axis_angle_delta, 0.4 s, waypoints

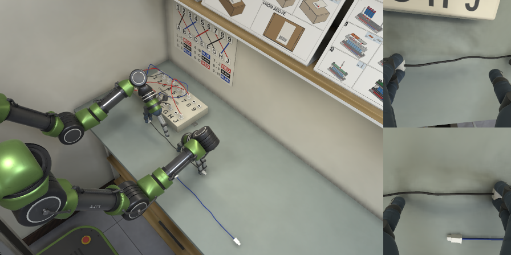R 641 -136 19, 1 8 -100, 7 -99 -8, 125, tips 0 -70 146, 12 72 145, -12 72 145. L 634 77 56, 0 -15 -99, 0 -99 15, 121, tips 0 70 146, 12 -69 147, -12 -69 147. Base. Camera 90 -786 1218, 43 49 -76, 76 -65 0

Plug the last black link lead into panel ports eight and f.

right position: -0.1 -0.2 0.0; rotation: 0.96 0.29 -0.01 3.5; gripper: 10.8; index: 0.0 -0.7 0.3; middle: 0.0 -0.7 0.3
left position: 0.2 -0.1 -0.1; rotation: 0.69 0.72 -0.02 0.2; gripper: 12.2; thumb: 0.0 -0.1 0.0; index: 0.0 0.0 -0.1; middle: 0.0 0.0 -0.1
base: 0.0 0.0 0.0
